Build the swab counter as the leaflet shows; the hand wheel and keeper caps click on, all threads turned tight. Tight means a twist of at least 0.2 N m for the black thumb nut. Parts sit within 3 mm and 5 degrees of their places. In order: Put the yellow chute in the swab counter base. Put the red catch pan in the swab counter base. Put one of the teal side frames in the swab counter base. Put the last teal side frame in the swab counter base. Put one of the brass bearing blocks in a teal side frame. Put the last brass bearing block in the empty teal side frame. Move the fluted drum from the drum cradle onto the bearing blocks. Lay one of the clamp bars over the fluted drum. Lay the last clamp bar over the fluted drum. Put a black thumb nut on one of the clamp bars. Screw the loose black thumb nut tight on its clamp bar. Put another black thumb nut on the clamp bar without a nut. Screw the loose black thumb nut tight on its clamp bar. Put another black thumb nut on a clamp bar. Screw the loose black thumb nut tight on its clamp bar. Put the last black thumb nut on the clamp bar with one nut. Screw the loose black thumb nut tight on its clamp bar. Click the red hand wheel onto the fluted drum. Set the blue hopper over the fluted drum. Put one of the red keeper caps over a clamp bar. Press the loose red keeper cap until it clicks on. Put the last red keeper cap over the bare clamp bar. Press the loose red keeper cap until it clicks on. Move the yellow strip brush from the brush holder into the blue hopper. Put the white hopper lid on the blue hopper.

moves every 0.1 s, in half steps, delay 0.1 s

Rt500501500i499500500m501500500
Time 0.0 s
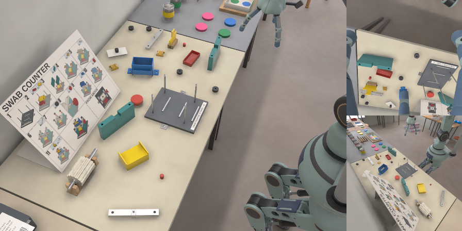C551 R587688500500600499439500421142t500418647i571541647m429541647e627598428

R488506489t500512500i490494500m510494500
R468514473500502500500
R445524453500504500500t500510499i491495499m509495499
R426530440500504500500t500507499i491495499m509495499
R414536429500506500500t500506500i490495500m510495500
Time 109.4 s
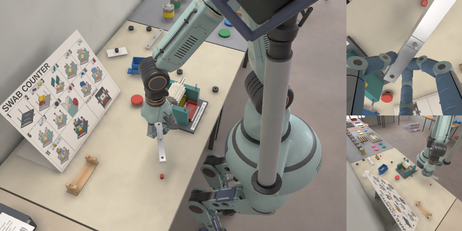C551 R493722416503600498404502472011t500480645i505509642m495509642e551598431

R504490597500422500500
R498488604500420500500
R494490605499426498500
R492492604499434498500
R491500589500446500500
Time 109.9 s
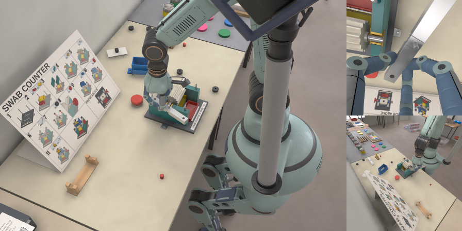C551 R493720443504600498445501417011t500480645i505509642m495509642e553598434

R493510563502462499500
R495512537502478499500
hold
R499502503
R498500501
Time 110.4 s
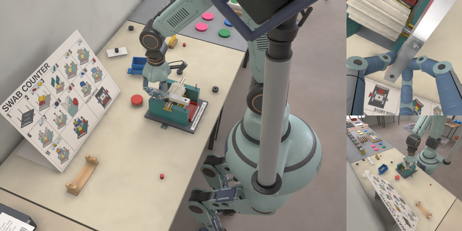C551 R492722452505600499462501408011t500480645i505509642m495509642e550599436

hold
R500502500
R502506499501498502500
R502508499501496502500
R502510499
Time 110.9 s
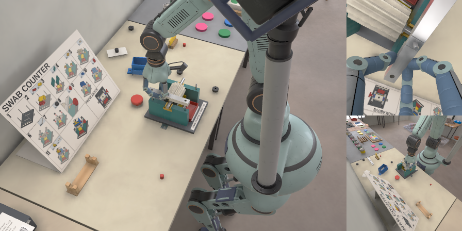C551 R492723452504600499463501407011t500480645i505509642m495509642e549599436

R500510500
R500506500
R500504500
hold
R500502500
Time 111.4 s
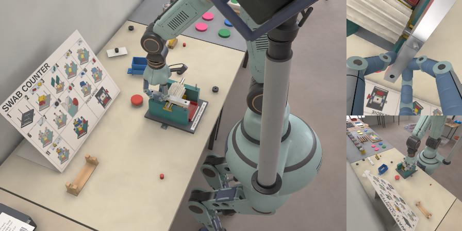C551 R492725452504600499463501407011t500480645i505509642m495509642e548600436

R501502502
R501502502
R500506500
R499510498
R500510500
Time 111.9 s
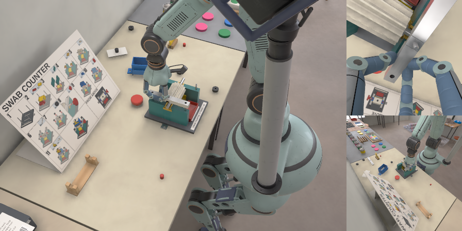C551 R492726452504600499463501407011t500480645i505509642m495509642e547600436

R500508500
R500510500
R500510500
R500510500
R500510500
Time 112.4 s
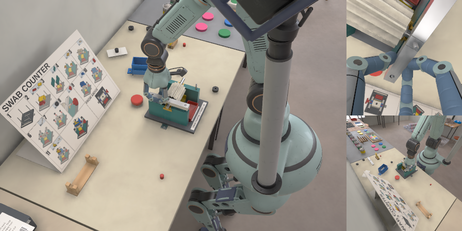C551 R492729452504600499463501407011t500480645i505509642m495509642e545601437

R500510500
R500508500
R500508500
R500506500
hold
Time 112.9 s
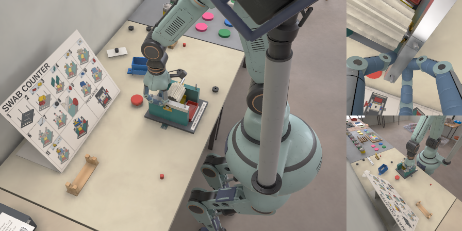C551 R492731452504600499463501407011t500480645i505509642m495509642e543602438

hold
R500502500t500537475i468476463m533476463
Rt500518491i483487486m517487486
Rt500499500i500500501m500500501
Rt500497500i502501500m498501500
Rt500496500i504502500m496502500
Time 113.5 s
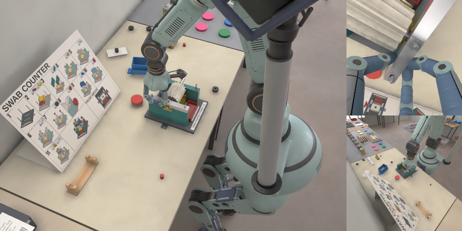C551 R492731452504600499463501407016t500477646i506511643m493510643e543602438

Rt500489500i514506501m486506501
Rt500487501i517506503m483506503
Rt500493501i516504503m484504503
R500498500t500501501
R500480500i505500501m495500501
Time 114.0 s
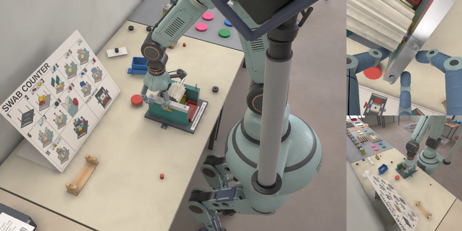C551 R492732452504600499463501407045t500466647i524516646m475516646e543602438

R500456500t500502500
R500438506500504500500
R497428516500512500500
R495442535500518500500
R489464558502522499500i501500500
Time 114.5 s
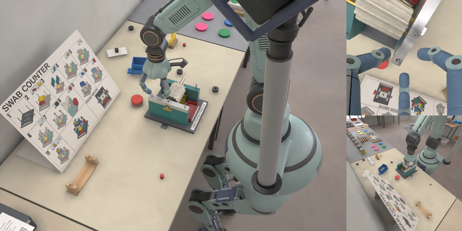C551 R492716456503600499456501410046t500469647i526516646m473515646e553598435

R489492582502528499500
R489512602502538499500
R492526612502544499500
R495532613503546501500
R497534613503550501500
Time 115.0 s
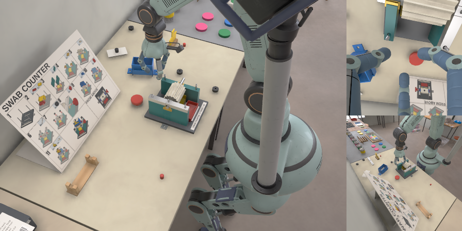C551 R489719483503600499427501431046t500469647i527516646m473515646e543603445

R497536613503552501500
R495536613503552501500
R493538616504554501500
R491536614504554501500
R488536613503554501500
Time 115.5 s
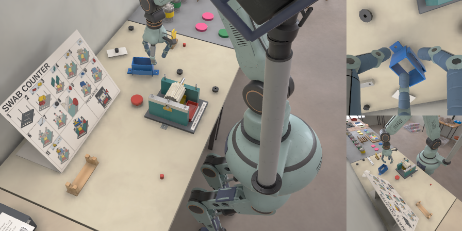C551 R487729514502600499403502475047t500469647i527516646m473515646e532614463

R485534610503552501500
R482534613503550501500
R480532612503548501500
R477534611503546501500
R476532607503540501500
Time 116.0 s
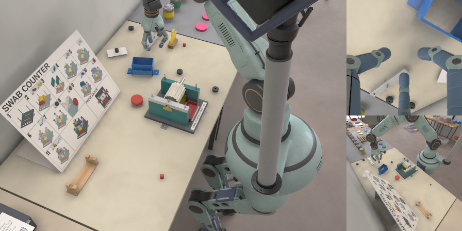C551 R482737544502600498402502521047t500469647i527516646m473515646e526634483

R477530598503534501500
R482526580503526501500
R485522557503516501500
R490514533503508501500
hold
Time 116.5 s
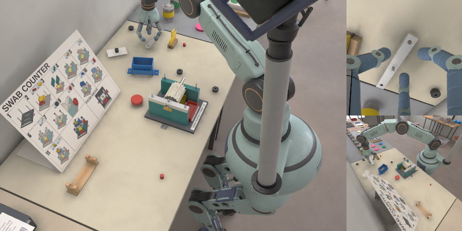C551 R477744563501600499409501541047t500469647i527516646m473515646e523655495

hold
hold
hold
R500524500
R499546498
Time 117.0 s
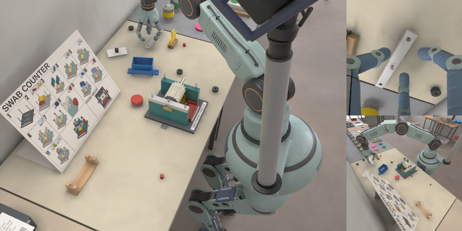C551 R477746563501600500409501541047t500469647i527516646m473515646e523656495

R499544498
R500530500
R500516500
hold
hold
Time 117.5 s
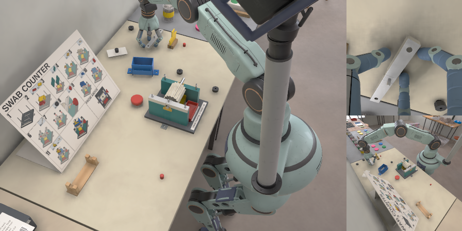C551 R477753563501600500409501541047t500469647i527516646m473515646e522659496

hold
Rt500505500i496498500m504498500
hold
Rt500505500
Rt500505500i496498500m504498500
Rt500505500i496498500m504498500
Rt500505500m504498500
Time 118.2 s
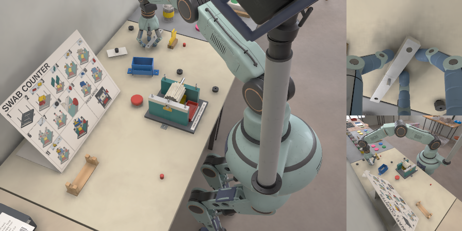C551 R477753563501600500409501541035t500476647i522513646m478513646e522659496

Rt500505500i496498500m504498500
Rt500500499i496498500m504498500
Rt500499500i496497500m499500500
Ri496497500
Ri496497500
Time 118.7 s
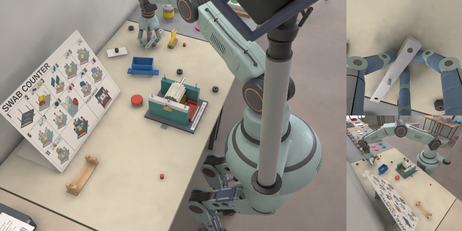C551 R477753563501600500409501541028t500477647i518511647m481512647e522659496

Rt500502499i499498499m501499499
Rt500519491i480487487m522487488
Rt500534479i464478468m538478469
Rt500542468i459474453m542474456
Rt500542467i467475460m532476463
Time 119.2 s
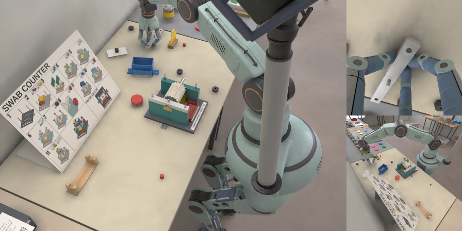C551 R477753563501600500409501541012t500479646i505509641m495509640e522659496

R501490496500502500500t500540470
R499472492500506500500
R495454472500514500500t500539471
R491442440500528500500
R491438413500540500500
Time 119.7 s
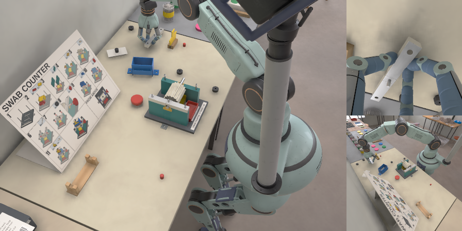C551 R476746559500600500413501549012t500480645i504510641m495510640e522648491

R493440399499548498500
R499444393497556499500
R508446390497562499500
R522450392499564496500
R537454393499566496500
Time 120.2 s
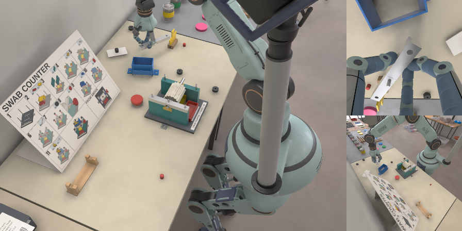C551 R477731530501600499447501585012t500480645i504510641m495510640e527623471

R549462398499566498500
R558468399499564498500
R563472397499562496500
R561476396499560496500
R558480399499554496500
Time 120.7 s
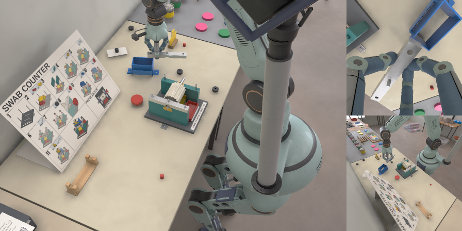C551 R492721502502600499505501600012t500480645i504510641m495510640e541605451

R550488408499544498500
R539500426499534498500
R528512449499522498500
R516514472497512499500
hold
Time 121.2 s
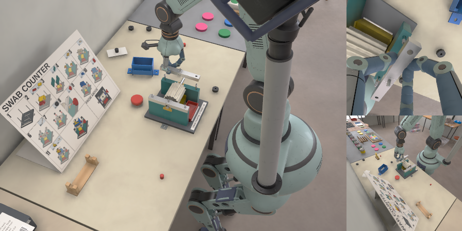C551 R503721482503600499538499593012t500480645i504510641m495510640e550600441

hold
R500500500499500498500
hold
hold
R498502501
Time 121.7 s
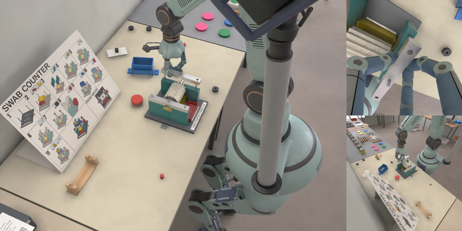C551 R504722481504600499539500592012t500480645i504510641m495510640e550600441

R496506501497498497500
R496508501
R498510501497498497500
R500512500
R500508500500500500500
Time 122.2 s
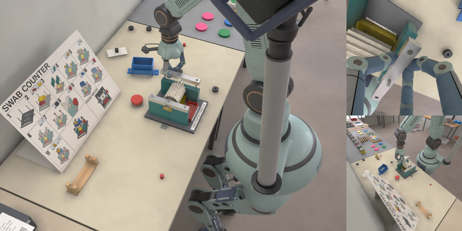C551 R503724482506600496537501593012t500480645i504510641m495510640e547601444

R499504498
R501502497
R502502499
R501502502
hold
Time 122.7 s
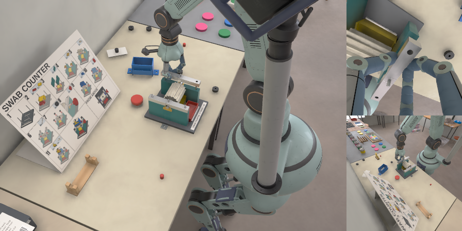C551 R503725481506600497537501593012t500480645i504510641m495510640e547601444

R500504500
R500508500
R500510500
R500510500
R500510500
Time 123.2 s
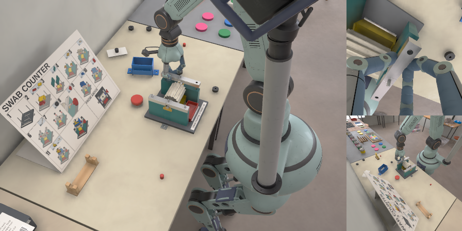C551 R503727482506600497537501593012t500480645i504510641m495510640e545602445

R500510500
R500510500
R498510501
R500510500
R500508500
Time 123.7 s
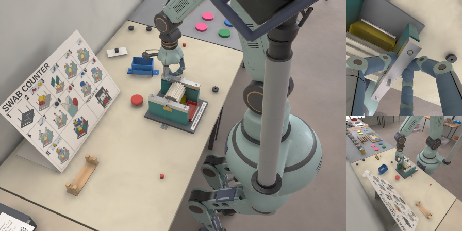C551 R503730482506600497537501593012t500480645i504510641m495510640e544603446

R500508500
R500506500
R500504500
hold
hold
Rt500526485i477482479m522483481
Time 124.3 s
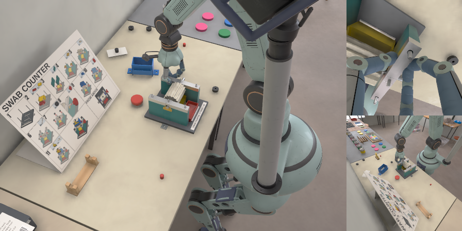C551 R503732482505600497537501593013t500480645i505510642m494510641e543603447

Rt500505498i495496497m505497497
Rt500498500i501501500m499501500
Rt500496500i503502500m497502500
Rt500493500i510504501m492503501
Rt500491501i513504503m488503504
Rt500494501i514502503m487502504
Rt500499501i510501503m490501504
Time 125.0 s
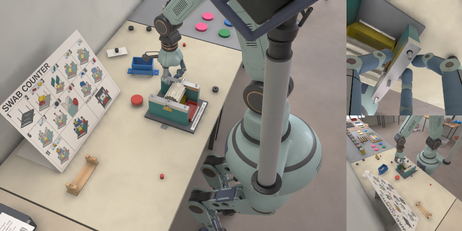C551 R503732482506600497537501593034t500470646i518514644m483514644e543603447

R500492500i507500502m493501502
R500470500
R499452503
R495450512
R487460532m499500500
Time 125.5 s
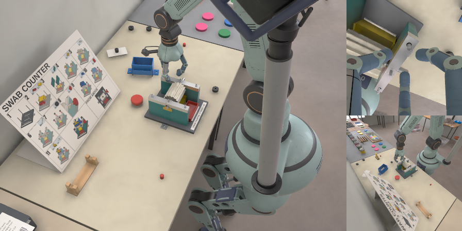C551 R503723483505600497537501593041t500471646i524514646m476515646e547601444

R476476561i501500500
R469494573
R474508563
R482512542
R493506517
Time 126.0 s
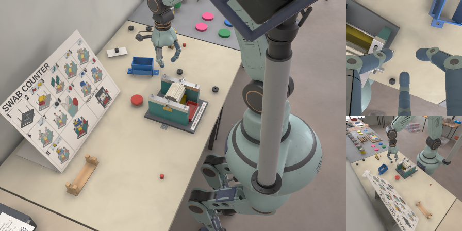C551 R496722498506600496538501593041t500471646i525514646m475515646e541606452

R499502504
R500500500
hold
B501498500
B503493500
B506485500
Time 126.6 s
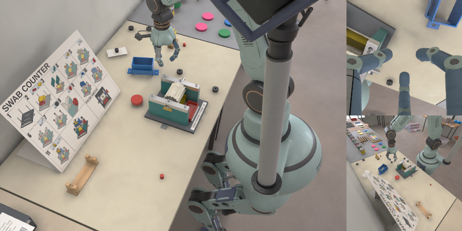C551 R496722499506600497537501593041t500471646i525514646m475515646e541606453

B509478500
B510475500
B509478500
B506485500
hold
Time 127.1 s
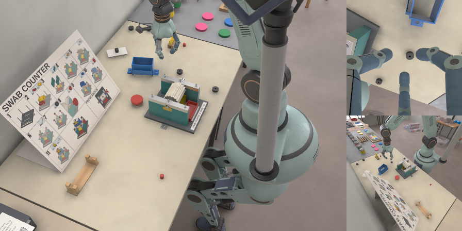C551 R496722512506600496537501593041t500471646i525514646m475515646e541606466

B500499500
hold
B501499500
B502497501
B502496501
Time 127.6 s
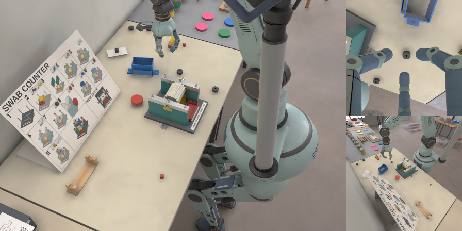C551 R496722512506600497537501593042t500471646i525514646m475515646e541606466

B502495500
B502494499
B502493500
B503493500
B503493500
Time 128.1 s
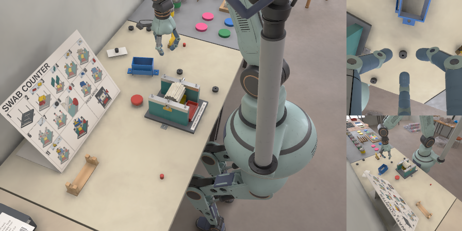C551 R496722516506600497537501593042t500471646i525514646m475515646e541606470

B503492500
B503492500
B504491500
B504491500
B504491500
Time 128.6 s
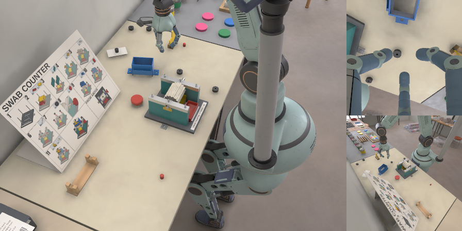C551 R496722521506600497537501593042t500471646i525514646m475515646e541606475

B504490500
B504490500
B504490500
B504490501
B504490501
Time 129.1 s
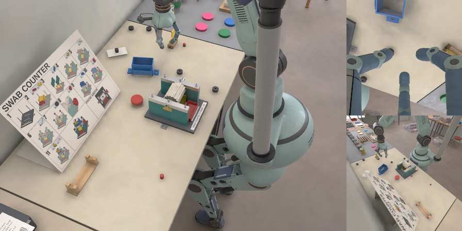C551 R496722527506600497537501593042t500471646i525514646m475515646e541606481

B504491500
B504491500
B504491500
B503491500
B503492500
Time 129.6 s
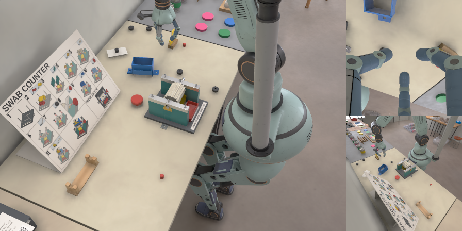C551 R496722532506600497537501593042t500471646i525514646m475515646e541606486

B503492500
B503493500
B503494500
B502494500
B502495500
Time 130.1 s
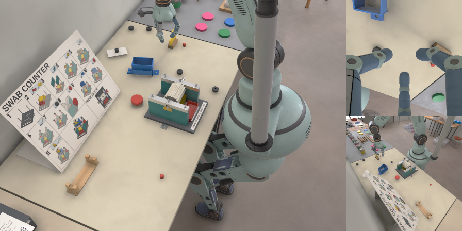C551 R496722536506600497537501593042t500471646i525514646m475515646e541606490

B502496500
B501496500
B501497500
hold
hold
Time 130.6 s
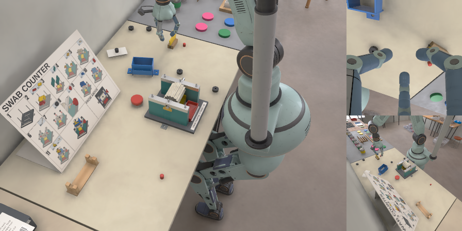C551 R496722538506600497537501593042t500471646i525514646m475515646e541606492

hold
hold
hold
hold
hold
hold
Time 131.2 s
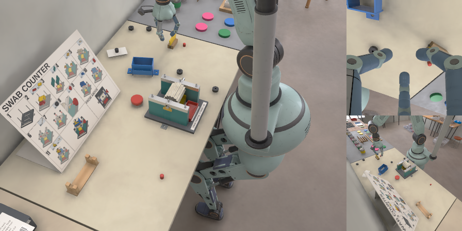C551 R496722538506600497537501593042t500471646i525514646m475515646e541606492

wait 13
R492512520500484500500
R480526542499462503500t500506499i493496498m506496498
R470540564497436503500t500501500i499500500m500499500
R466544576497416505500t500508498i490494497m509494497
R467544578497408505500t500498500i502501501m498501501
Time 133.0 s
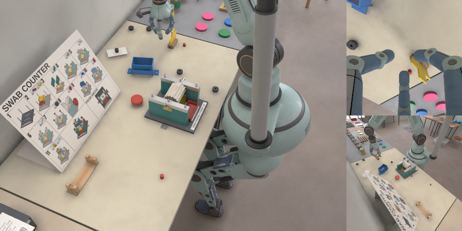C551 R490729551505600497493504600033t500475646i521512645m479512645e533614502

R470540577499402504500t500498501
R472532574499402504500
R473528578499400504500
R473526580499402504500t500499500
R473528580501402504500
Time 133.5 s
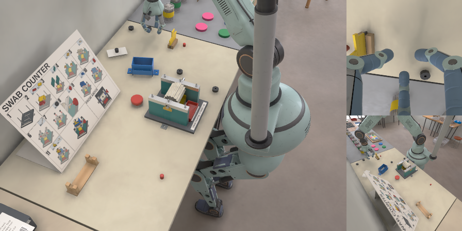C551 R482738572503600497416504554038t500473647i523513646m476513646e526629517

R470530583502406506500
R471532579501416504500
R477530560501438502500
R485526543503460501500
R492514521503482501500
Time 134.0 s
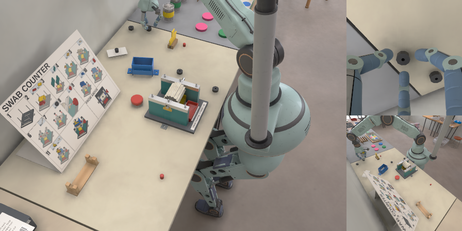C551 R475746591502600499401501490039t500472647i523513646m476513646e521646529

R497506505501494502500
hold
hold
R501512497
R501526497
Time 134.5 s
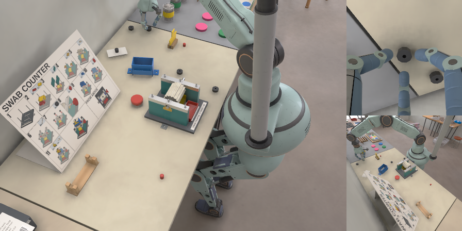C551 R475748591501600499401501487039t500472647i523513646m476513646e521648529

R501528497
R499520498
hold
R500502500
hold
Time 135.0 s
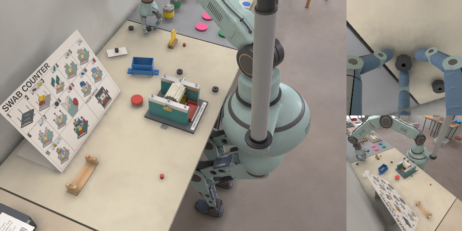C551 R475753591501600499401501487039t500472647i523513646m476513646e521649530

hold
Rt500506500i495497500m504498500
Rt500512500i490494500m510495500
Rt500512500i490494500m510495500
Rt500505500i495497500m509495500
Rt500503498i496498498m503498498
Rt500509495i488493493m510493493
